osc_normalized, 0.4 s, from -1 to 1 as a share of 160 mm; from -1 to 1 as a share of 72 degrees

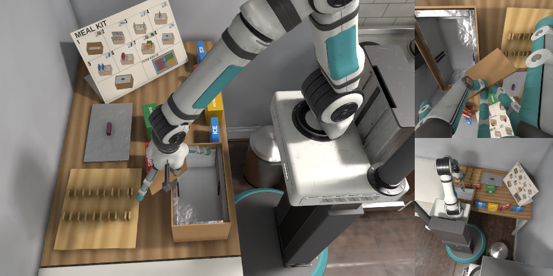R 476 64 265, 8 -15 -99, 56 -81 17, 7, tips 0 -4 144, 113 -37 129, 9 12 147, -9 13 147, -113 -36 129. Base. Camera 421 544 1112, -6 -56 -83, -100 6 3

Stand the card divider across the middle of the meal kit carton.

[-0.495, -0.017, -0.034, -0.006, 0.011, -0.429, 1.00, 0.000, 0.000, 0.000, 0.000, 0.000, 0.000, 0.000, 0.000, 0.000, 0.000, 0.000, 0.000, 0.000, 0.000, 0.000, 0.000, 0.000, 0.000]
